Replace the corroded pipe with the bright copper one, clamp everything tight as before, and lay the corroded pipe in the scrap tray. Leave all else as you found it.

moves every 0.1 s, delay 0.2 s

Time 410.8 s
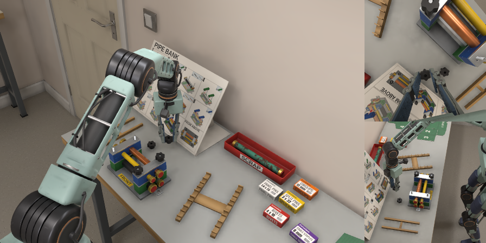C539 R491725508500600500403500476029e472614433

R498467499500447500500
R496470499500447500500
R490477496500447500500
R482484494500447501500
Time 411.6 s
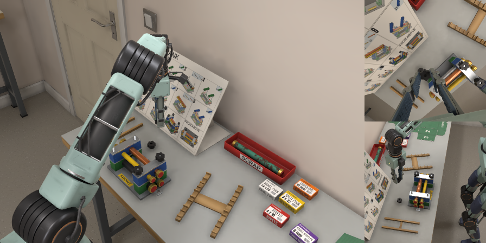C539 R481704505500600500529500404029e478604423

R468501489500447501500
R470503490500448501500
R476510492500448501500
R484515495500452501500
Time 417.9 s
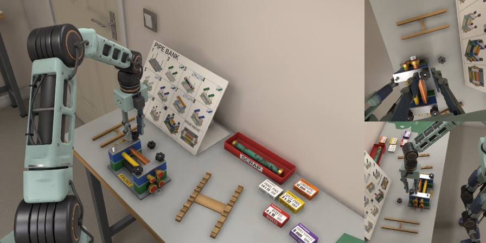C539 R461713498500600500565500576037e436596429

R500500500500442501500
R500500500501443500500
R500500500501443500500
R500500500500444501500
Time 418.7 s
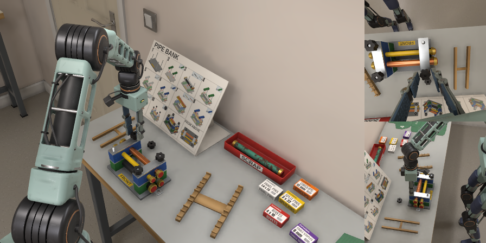C539 R461713498500600500414500551038e451594426

R500501500500443501500
R500500500500443500500
R499500500501443500500
R500500499501443501500
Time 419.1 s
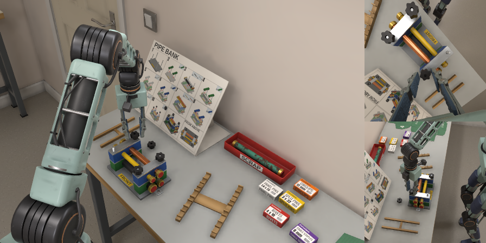C539 R461713498500600500406500467038e458595425

R500500499500443500500
R500500500500443500500
R500500501500443500500
R501501500500443500500
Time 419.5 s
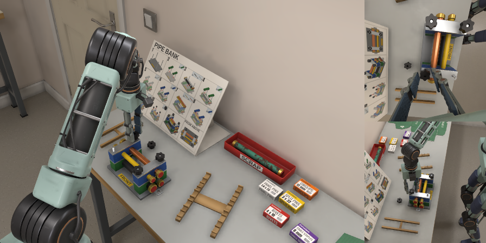C539 R461713498500600500455500411038e466597423

R500500500500443501500e521510497
R499500499500443501500
R500500500501444500500
R500501500501443500500
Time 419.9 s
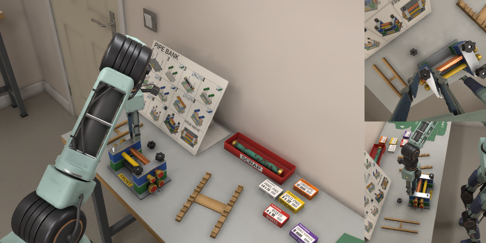C539 R461713498500600500549500413037e474601423

R500500500500443500500
R501500500500447500500
R500500500500467501500
R500500500
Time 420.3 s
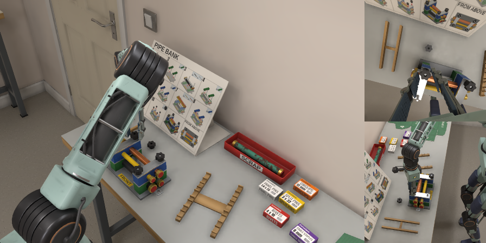C539 R461713498500600500598500481038e481605422

R500500501500499500500
hold
R500500500500501500483
R500500499500502500500
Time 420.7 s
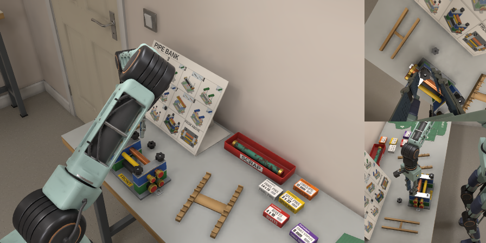C539 R461713498500600500599500510038e483607421

R499500500500507500500
R499501500500527500500
R499501500500547500500
R499501500500556500500
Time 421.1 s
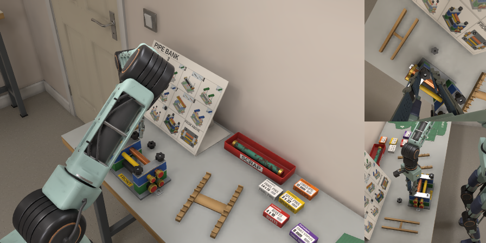C539 R461713498500600500600500505030e483606421

R500501500499556500500
R500501500499557500500
R499501500499558500500
R499501500499557499500
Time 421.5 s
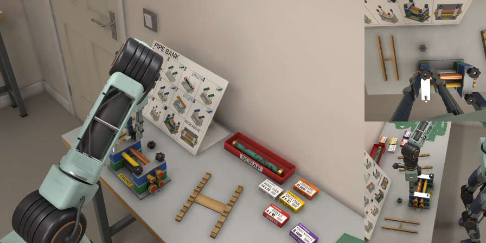C539 R461713498500600500582500443029e476602422

R499501500499558499500
R499501500499558499500
R499501500499557500500
R500501500499556500500
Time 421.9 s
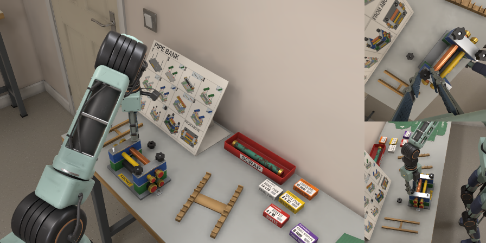C539 R461713498500600500497500400029e469598423

R499501500499557500500
R499501500499558500500
R499501500499557500500
R499501500499557500500
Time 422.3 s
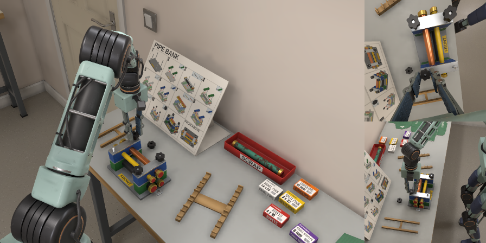C539 R461713498500600501422500438029e461595424

R499501500499557500500
R499500500499556500500
R499500500499557500500
R499500499500558500500
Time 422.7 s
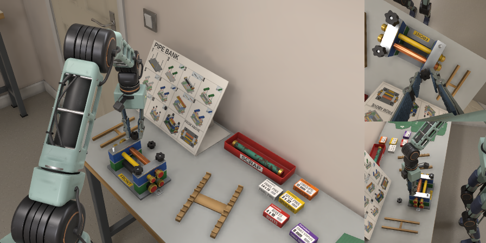C539 R461713498500600500402500519029e453594425

R499500499500558500500
R499500500499557500500
R499500500499558500500
R499500500500557499500
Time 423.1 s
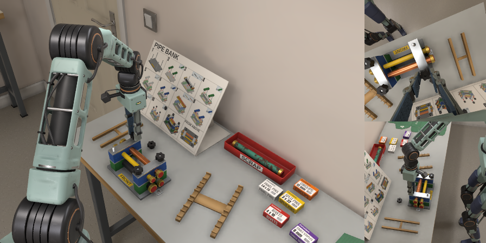C539 R461713498500600500451500587029e446594427

R499500500499557499500
R499500500499558500500
R500500500500557500500
R500500500499556499500
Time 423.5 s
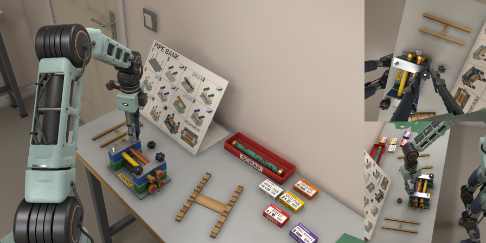C539 R461713498500600500536500593029e438595428

R500500500499557499500
R500500500499558500500
R500500500500554500500
R500500500500532499500
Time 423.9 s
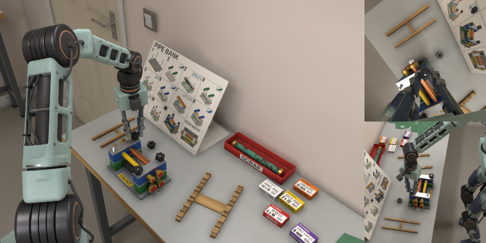C539 R461713498500600500594500534029e431597430

R500500500500512500500
R500500500500502500500
hold
R500500500500499500510
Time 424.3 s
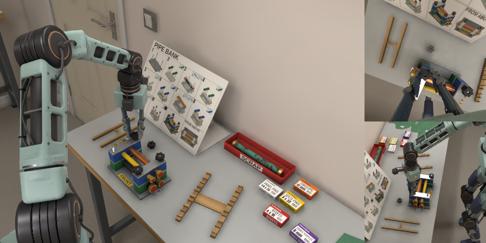C539 R461713498500600500598500482029e427598430

R500500500500498500509
R500500500500492500500
R500500500500473500500
R500500500500453500500
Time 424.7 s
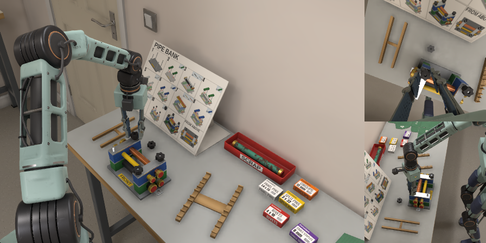C539 R461713498500600500599500483037e427598430

R500500500500445500500
R500500499500443500500
R500500500500443501500
R500500500500442501500
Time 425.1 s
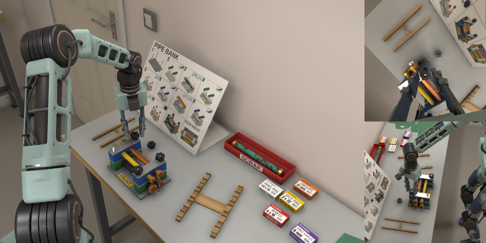C539 R461713498500600500591500542038e432597430

R500500500501444501500
R500500499501443501500
R500500500500443500500
R500500501500443500500
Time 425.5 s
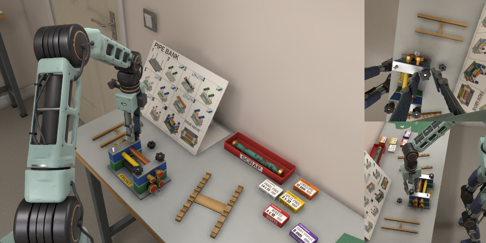C539 R461713498500600500526500597038e440595428

R500500500500442500500
R500500499500443501500
R500500500500444501500
R500501500500443501500
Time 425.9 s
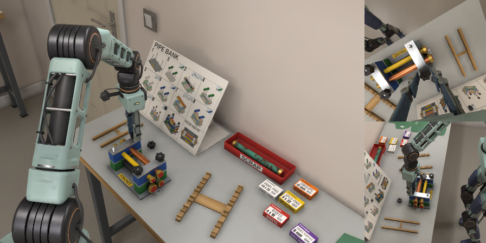C539 R461713498501600500442500582038e447594427

R500500500500443500500
R500500500501443500500
R500500500501442501500
R500500500500443501500
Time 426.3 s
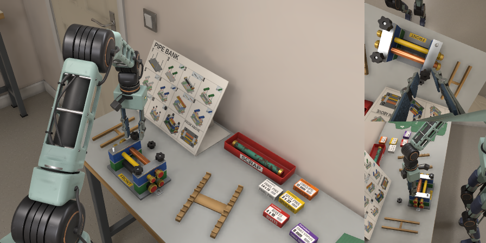C539 R461713498500600500402500521038e454595425

R500500500500443500500
R500501500500442500500
R500500500500443500500e521507497
R500500500500444500500
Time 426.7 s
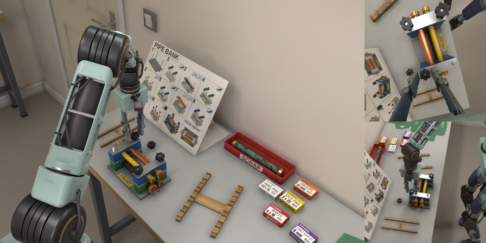C539 R461713498500600500429500430038e462596424

R500500499500443501500
R500500500500443501500
R500500500501443500500
R500501500501443500500
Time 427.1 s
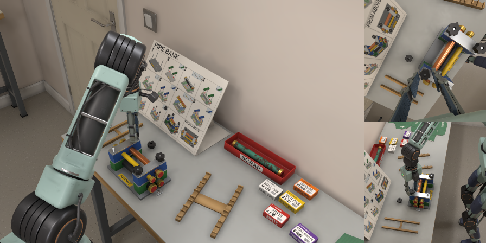C539 R461713498500600500496500400038e470599423

R500500500500443500500
R500500500500444500500
R500500500500443501500
R500500500500447501500
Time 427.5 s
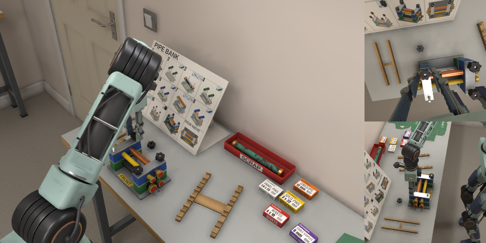C539 R461713498500600500581500441038e478603422

R500500501500468500500
R500500500500489500500
hold
hold
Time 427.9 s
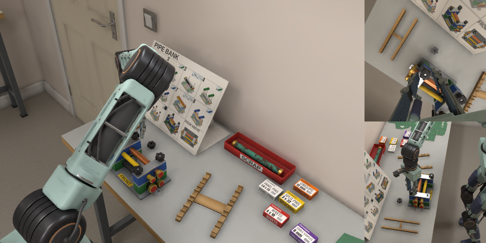C539 R461713498500600500600500508038e483607422

R500501500500502500483
R500501500500508500500
R500500500500527500500
R499500500500547500500
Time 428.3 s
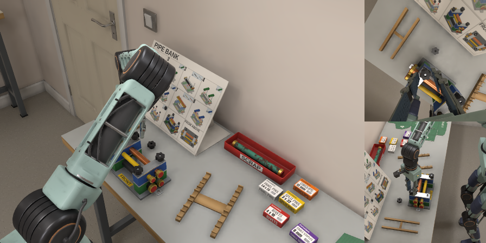C539 R461713498500600500600500509037e483607422

R499500500500555500500
R499500500499557500500
R499500500499557500500
R499500500499558499500
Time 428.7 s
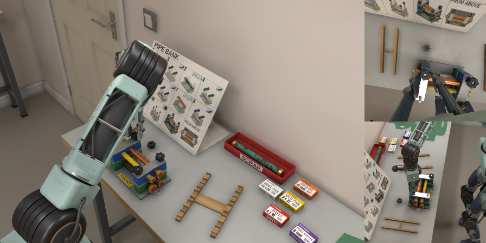C539 R461714498500600500587500451030e479603422

R499500500499557499500
R499500500499556499500
R499500500499558500500
R499500500499557500500
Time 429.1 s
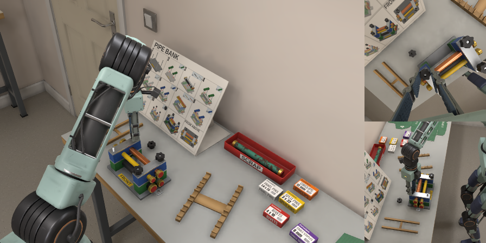C539 R461714498500600501520501402030e471599423

R499500500499557500500
R499499500499556500500
R499500500498556500500
R499500500499558500500
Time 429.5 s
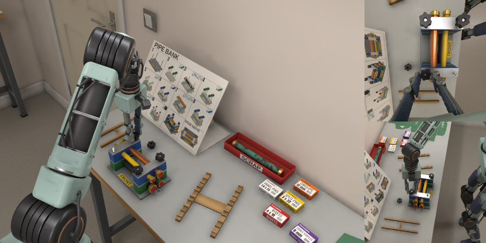C539 R461713498500600501437501422030e463596424

R499500500499558500500
R499499499500557500500
R499499499500557500500
R499499499500556500500
